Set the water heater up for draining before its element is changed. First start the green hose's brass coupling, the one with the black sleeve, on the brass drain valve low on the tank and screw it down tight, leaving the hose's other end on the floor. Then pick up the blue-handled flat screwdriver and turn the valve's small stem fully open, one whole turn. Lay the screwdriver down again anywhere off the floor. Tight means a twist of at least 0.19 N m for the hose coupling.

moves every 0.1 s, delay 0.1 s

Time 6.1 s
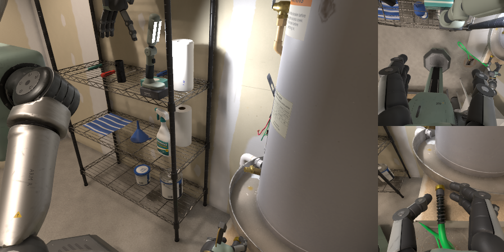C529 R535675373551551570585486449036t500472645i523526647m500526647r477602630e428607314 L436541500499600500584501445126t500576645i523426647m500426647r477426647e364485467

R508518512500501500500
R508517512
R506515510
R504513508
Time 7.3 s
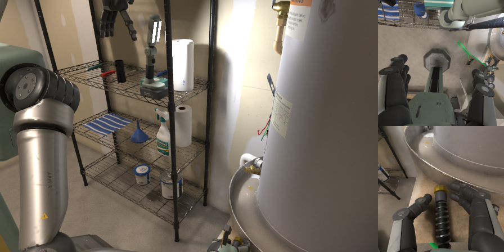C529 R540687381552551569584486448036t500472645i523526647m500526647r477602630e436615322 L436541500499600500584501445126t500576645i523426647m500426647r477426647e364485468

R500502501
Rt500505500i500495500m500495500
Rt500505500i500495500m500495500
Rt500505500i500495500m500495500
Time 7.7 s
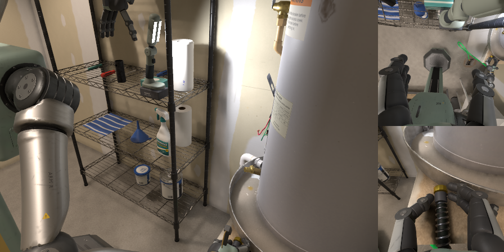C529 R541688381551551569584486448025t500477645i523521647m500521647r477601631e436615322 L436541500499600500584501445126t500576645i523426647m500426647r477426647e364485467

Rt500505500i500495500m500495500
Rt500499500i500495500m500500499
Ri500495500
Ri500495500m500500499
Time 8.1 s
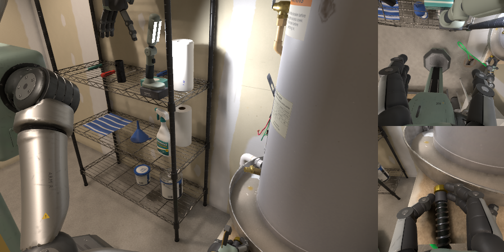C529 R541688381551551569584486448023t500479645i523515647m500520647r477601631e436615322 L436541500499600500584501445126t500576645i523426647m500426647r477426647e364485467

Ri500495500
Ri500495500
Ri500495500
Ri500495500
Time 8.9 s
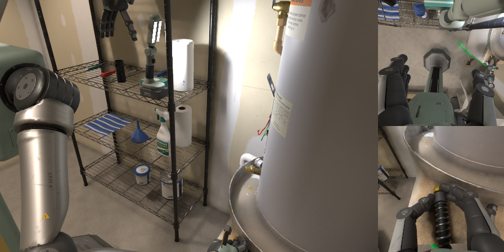C529 R540688381551551569584486448020t500480644i523505645m500518646r477598633e436615322 L436541500499600500584501445126t500576645i523426647m500426647r477426647e364485467

Rt500517493m500486495r500494504
Rt500513495m500486495r500495503
Rt500511496i500499500r500496503
R499497500t500515494i500497498m500482493r500494504
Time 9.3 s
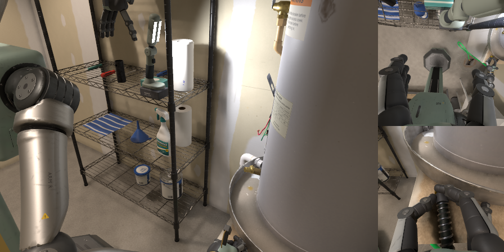C529 R540688381552551569584486448019t500483644i523496642m500520646r477590639e436615322 L436541500499600500584501445126t500576645i523426647m500426647r477426647e364485467

R499493500t500510496i500501500m500485495r500494504
R499488500r500498501
R499486500t500510497r500499500
R499487500i500501501
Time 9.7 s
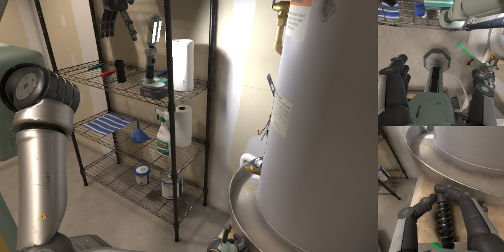C529 R540685381552551569584486448019t500483644i523497641m500520647r477586642e435614321 L436541500499600500584501445126t500576645i523426647m500426647r477426647e364485467

R499491500t500511496i500499500m500484494r500498501
Rt500514494i500497499m500481493r500496502
Rt500517492i500494497m500479491
Rt500520490i500493496m500476490
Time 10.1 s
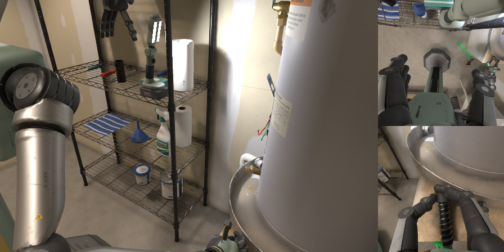C529 R540682381552551569584486447018t500484644i523495641m500520647r477584642e434613320 L436541500499600500584501445126t500576645i523426647m500426647r477426647e364485467

Rt500522489i500493496m500474489r500496502
Rt500524488i500494496m500471487
hold
Ri500497499m500469486
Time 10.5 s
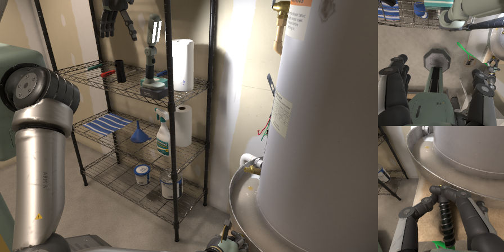C529 R540682381552551569584486447017t500486643i523488637m500521647r477583643e434613320 L436541500499600500584501445126t500576645i523426647m500426647r477426647e364485467

Rm500467485r500497501
hold
R499499500502499499500
R499499500506498496500t500522489i500499500m500466484r500496502
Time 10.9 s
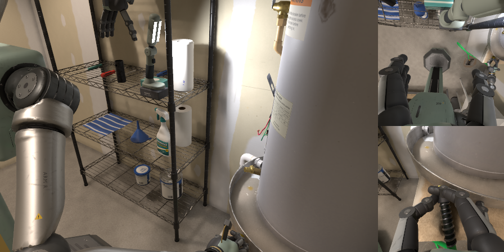C529 R540682381552551569584486447017t500487643i523486636m500522647r477582643e434613320 L436541500499600500584501445126t500576645i523426647m500426647r477426647e364485468

R498500499509498494500
R498500500511498493500
R498501500511498493500
R498501500511497493500
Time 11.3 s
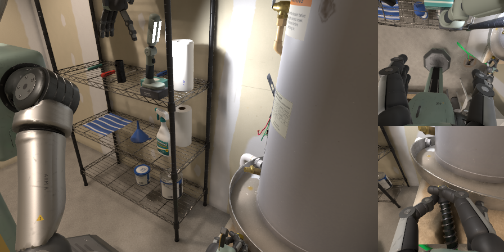C529 R540682380554536576583486447017t500487643i523485636m500522647r477582643e433616323 L436541500499600500584501445126t500576645i523426647m500426647r477426647e364485468

R498501501510497494500
R498500501506498497500
hold
Rt500521490m500465483
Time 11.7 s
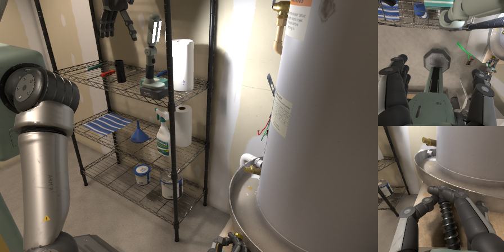C529 R539683380555524580583486447017t500487643i523485636m500522647r477582643e434619326 L436541500499600500584501445126t500576645i523426647m500426647r477426647e364485468

hold
Ri500512506r500492504
Ri500511504r500495502
Ri500510504
Ri500510503r500496501
Ri500511504
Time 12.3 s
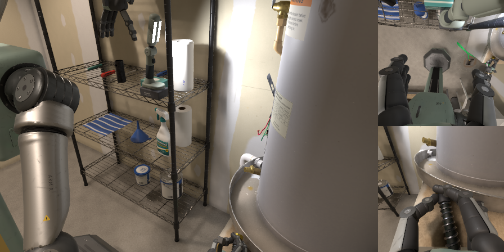C529 R539683380555524580583486447017t500487643i523495640m500522647r477582643e434619326 L436541500499600500584501445126t500576645i523426647m500426647r477426647e364485468

Ri500511503
Ri500511503
Ri500511502
hold
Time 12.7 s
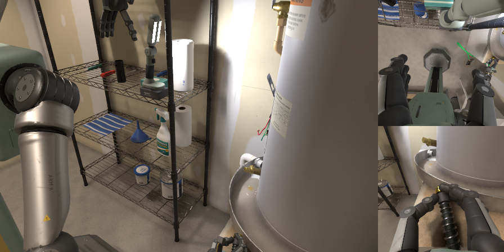C529 R539683380555524580583486447017t500487643i523507644m500522647r477582643e434619326 L436541500499600500584501445126t500576645i523426647m500426647r477426647e364485467

hold
hold
Ri500512501r500491504
Ri500512501r500491503
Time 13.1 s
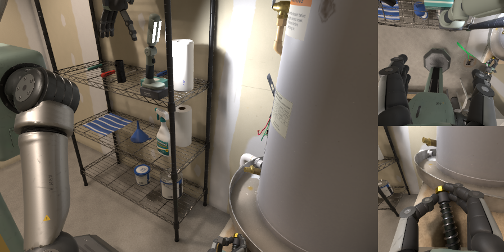C529 R539683380555524580584486447017t500487643i523514645m500522647r477582643e435619326 L436541500499600500584501445126t500576645i523426647m500426647r477426647e364485468

Ri500512501
Ri500509501r500494502
Ri500506500r500498501
Rr500501500
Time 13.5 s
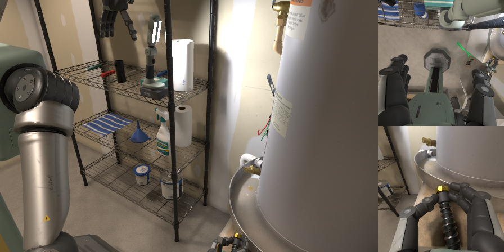C529 R539683380555524580583486447017t500487643i523527647m500522647r477578644e434619326 L436541500499600500584501445126t500576645i523426647m500426647r477426647e364485468

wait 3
Rr500491503
hold
hold
R500499502r500494502
Rr500498501
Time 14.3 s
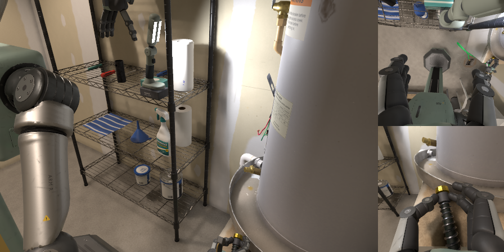C529 R539683380555524580583486447017t500487643i523531647m500522647r477575645e434619326 L436541500499600500584501445126t500576645i523426647m500426647r477426647e364485467

Rr500499500
Rr500500499
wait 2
Rr500487503
Rr500486504
Rr500489503
Rr500501500
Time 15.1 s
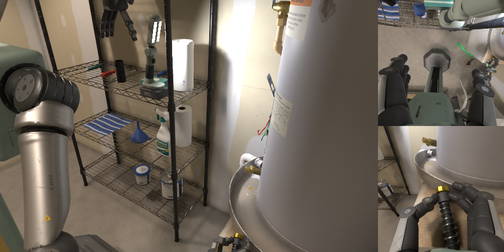C529 R539683380555524580584486447017t500487643i523531647m500522647r477568645e435619326 L436541500499600500584501445126t500576645i523426647m500426647r477426647e364485467

Rr500506498
Rt500520490
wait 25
R496498500
R493498500
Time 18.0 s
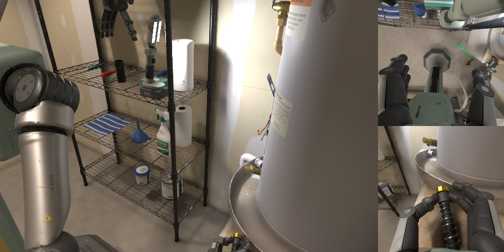C529 R539683380555524580584486447017t500487643i523531647m500522647r477568645e435619326 L436541500499600500584501445126t500576645i523426647m500426647r477426647e364485467

R493498500
hold
R499499500
hold
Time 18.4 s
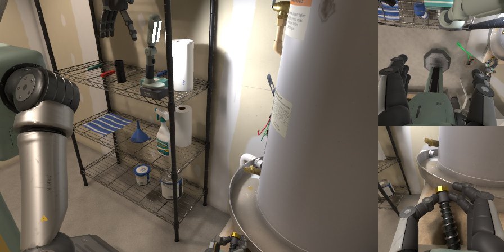C529 R537682381554524580584486448017t500487643i523531647m500522647r477571644e433619325 L436541500499600500584501445126t500576645i523426647m500426647r477426647e364485467

Rr500490502
Rr500481504
Rr500481504
Rr500481502
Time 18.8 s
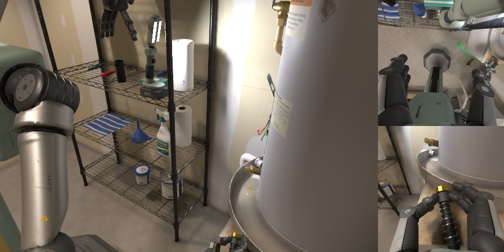C529 R537683381554524581584486448017t500487643i523531647m500522647r477563646e433619325 L436541500499600500584501445126t500576645i523426647m500426647r477426647e364485467

Rr500481501
Rr500481500
Rr500482499
Rr500482497
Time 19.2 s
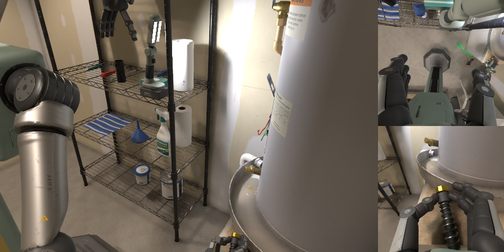C529 R537683381554524580584486448017t500487643i523531647m500522647r477539649e433619325 L436541500499600500584501445126t500576645i523426647m500426647r477426647e364485467

Rr500482496
Rr500483495
hold
Rr500484494
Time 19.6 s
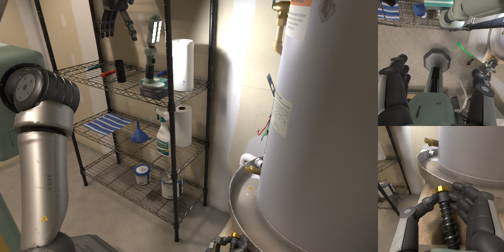C529 R537683381554524580584486448017t500487643i523531647m500522647r477519645e433619325 L436541500499600500584501445126t500576645i523426647m500426647r477426647e364485467

Rr500484493
R499497500
R499489500r500487495
R498480501499502500500r500490496
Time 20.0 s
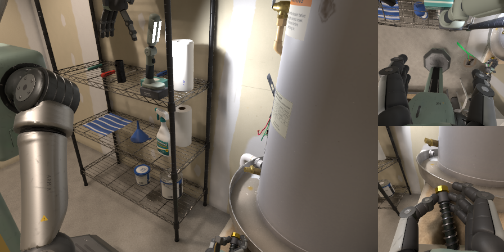C529 R537682380554524581584486448017t500487643i523531647m500521647r477514643e433619325 L436541500499600500584501445126t500576645i523426647m500426647r477426647e364485467

R497477503495505500500e478495491
R495478504491508501500
R495481505489509501500
R495483504488510501500
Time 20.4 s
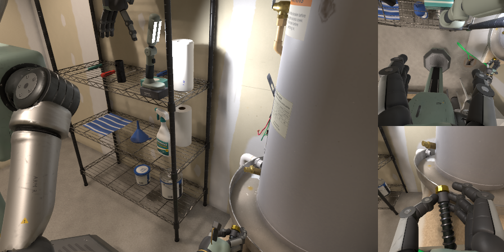C529 R536673382560532573580482442017t500486644i523531647m500521647r477514643e425617322 L436541500499600500584501445126t500576645i523426647m500426647r477426647e364485467

R495485505488510501500
R495485505488510501500
R495485505488510502500
R495486504489510502500 L498499500
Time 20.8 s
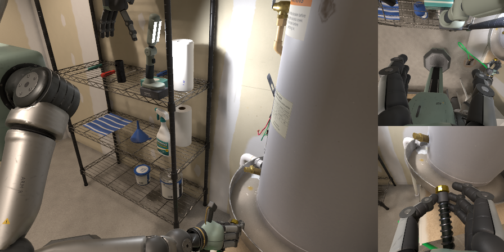C529 R535668384569545556571472435017t500486644i523531647m500521647r477514643e415616321 L436541500499600500584501445126t500576645i523426647m500426647r477426647e364485467

R496491502493506501500
hold
R499499500
hold
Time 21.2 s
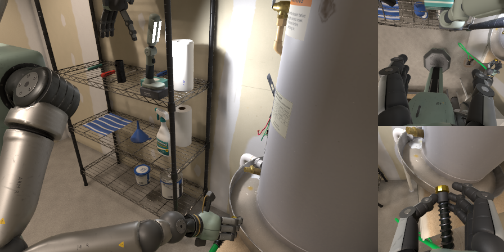C529 R534665384572551547566468432017t500486644i523531647m500521647r477514643e412616322 L436541500499600500584501445126t500576645i523426647m500426647r477426647e365485467

hold
hold
hold
hold
R497494518493503498500
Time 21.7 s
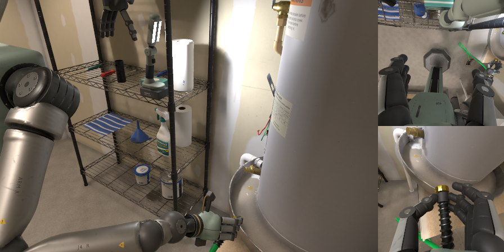C529 R534665385572550547566468432017t500486644i523531647m500521647r477514643e412617322 L436541500499600500584501445126t500576645i523426647m500426647r477426647e365485467

R496489538486506496500
R495486547483507495500e503526527
R495487546483507494500e503530534
R495489543484506491500e501532542
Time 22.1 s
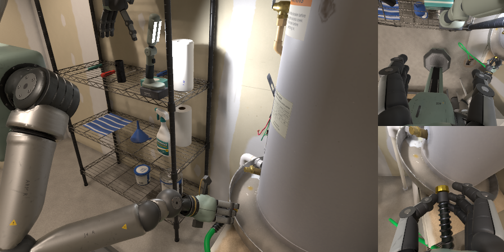C529 R533662397577553534560455434017t500486644i523531647m500521647r477514644e413624329 L436541500499600500584501445126t500576645i523426647m500426647r477426647e364485467

R496491539485505489500e502532547
R496493536486505488500
R497495533486504487500
R498496532485504487500
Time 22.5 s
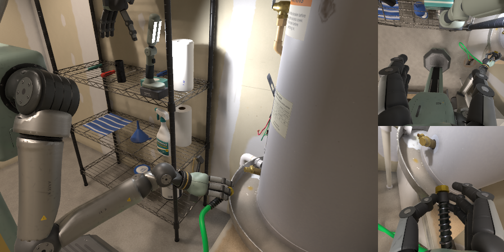C529 R532659414587547517547434442017t500485644i523531647m500520647r477514644e413637348 L436541500499600500584501445126t500576645i523426647m500426647r477426647e365485467

R499495532484504486500
R501497531484505487500
R503499527485505488500
R506501526484506490500r500492496
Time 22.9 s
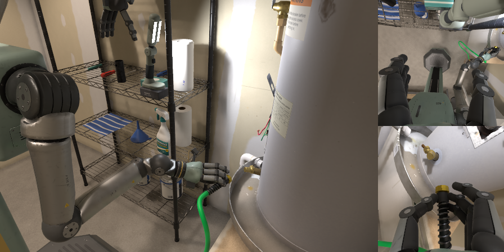C529 R532657428595531503529415456017t500485644i523531647m500520646r477513643e415644370 L436541500499600500584501445126t500576645i523426647m500426647r477426647e365485467

R508503524483507492500
R511505523483508493500
R513508521484509493500
R514508519484508494500
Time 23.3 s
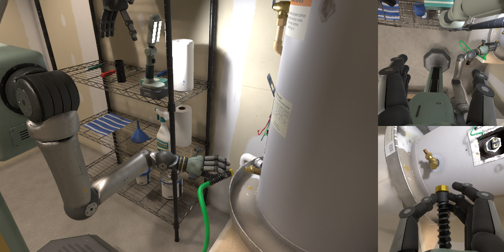C529 R536659439598517487514404476017t500485644i523531647m500520646r477513643e421646390 L436541500499600500584501445126t500576645i523426647m500426647r477426647e365485467

R513507517485508495500
R510505514487507496500e512488544
R507503512490505497500e506488539
R503502507e503493522
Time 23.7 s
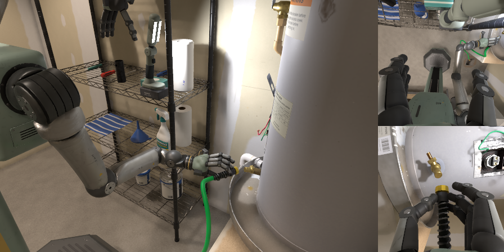C529 R542662446596505473504400496017t500485644i523531647m500519646r477513643e428642409 L436541500499600500584501445126t500576645i523426647m500426647r477426647e364485467

R500500501498500500500
hold
R499498499
hold
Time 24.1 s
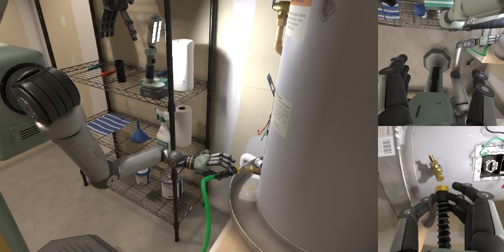C529 R543663448596502471502400500017t500484644i523531647m500519646r477512643e429640414 L436541500499600500584501445126t500576645i523426647m500426647r477426647e364485467

hold
hold
hold
hold
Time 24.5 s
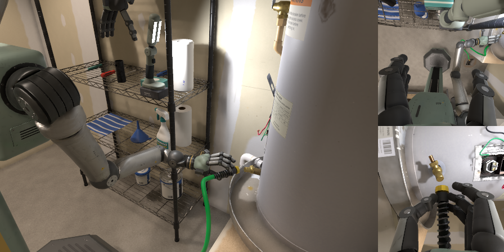C529 R543663448596502472502400500017t500484644i523531647m500519646r477512643e429640414 L436541500499600500584501445126t500576645i523426647m500426647r477426647e364485467

hold
hold
hold
R499499500491500499500
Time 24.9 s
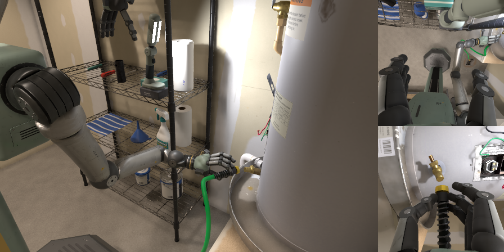C529 R543663448596502472502400500017t500484644i523531647m500519646r477512643e429640414 L436541500499600500584501445126t500576645i523426647m500426647r477426647e364485467

R500499500483500498500e505498506
R501499501481499498500
R501500501481499498500
R501499500481499498500
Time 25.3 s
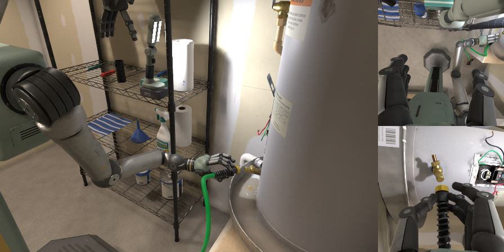C529 R544663448596494473500402521017t500484645i523531647m500519646r477512642e430640415 L436541500499600500584501445126t500576645i523426647m500426647r477426647e364485467

R500499500481499498500e505498502
R500499500480499499500
R500500500480499499500e502499501
R501500500481499498500
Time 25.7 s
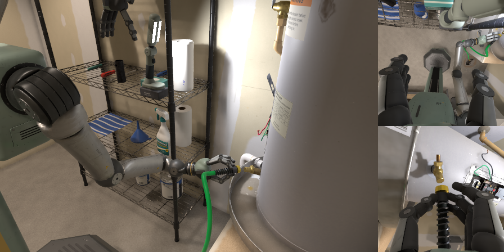C529 R545663449596484477497412547017t500484645i523531647m500519646r477512642e433639415 L436541500499600500584501445126t500576645i523426647m500426647r477426647e364485467

R500499500481499498500
R501498499480499499500
R501499499481499499500
R501499499481499498500
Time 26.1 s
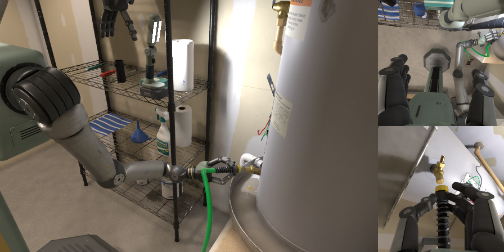C529 R545664449596476484494428569017t500484645i523531647m500519646r477512642e435639414 L436541500499600500584501445126t500576645i523426647m500426647r477426647e364485467

R501499500481499498500
R500499499480500499500
R500498499481500499500e502504493
R501498499481500498500
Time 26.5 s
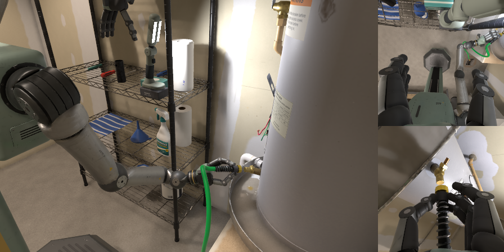C529 R546664449595470492492450586017t500484645i523531647m500519646r477512642e438640410 L436541500499600500584501445126t500576645i523426647m500426647r477426647e364485467

R500499500481499499500
R501499499480499499500
R501498499482500498500
R500498499489500499500
